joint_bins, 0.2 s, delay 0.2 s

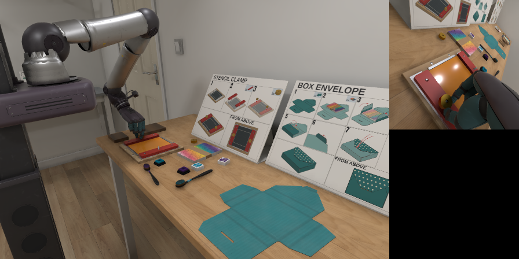R joints -13 81 46 102 92 -82 1, 353 207 38, -1 -1 -100, 35 -94 0, 5, tips 19 32 123, 16 58 125, 6 45 63, -10 43 56, -22 41 51. Torso joints 825. Base. Camera -23 -863 419, 50 80 -32, 83 -55 -8

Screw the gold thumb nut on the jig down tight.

128 128 128 128 128 128 128 15 126 118 131 127 138 131 128 128 128 128 128 128 128 128 128 128 128 128 128
